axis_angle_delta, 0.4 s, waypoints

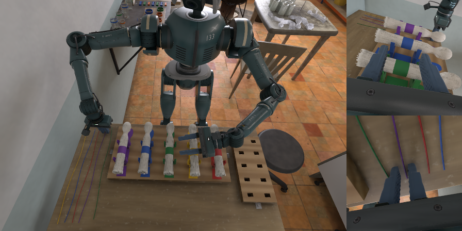R 414 -440 -13, -1 0 -100, -4 -100 0, 14. L 551 -52 139, 9 -97 -22, -100 -9 0, 50. Base. Camera 838 -95 771, -56 1 -83, -2 100 2

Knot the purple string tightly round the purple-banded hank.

right position: 0.0 -0.1 -0.6; rotation: -0.24 -0.96 0.12 0.3
left position: 0.0 0.0 0.0
base: 0.0 0.0 0.0
